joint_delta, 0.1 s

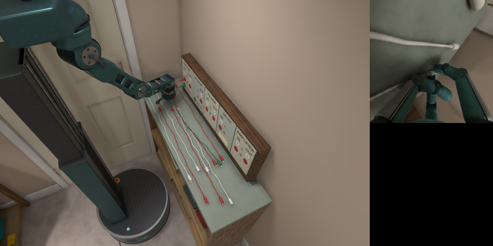R joints -32 26 45 9 -64 -53, 451 350 857, 11 76 -63, 9 63 77, 21, tips 0 29 106, 13 7 152, -11 6 150. Torso joints 836. Base. Camera 151 -727 1864, 23 59 -77, 92 -39 -2

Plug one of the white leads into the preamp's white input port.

R499492518492480506485t500500500i483490490m517490489 B500500500
